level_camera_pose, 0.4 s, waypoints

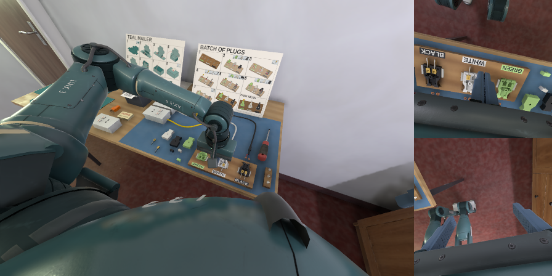R 439 280 62, 0 100 0, 92 0 -39, 110. L 28 427 261, 0 100 0, -92 0 40, 0. Base. Head 23 49. Camera 481, 0 75 66, 100 0 0
R610570265500600500592500461110 L507607315500600500408500540000 B500500500 E500500

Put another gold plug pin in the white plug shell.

L511610314500600500408500539000
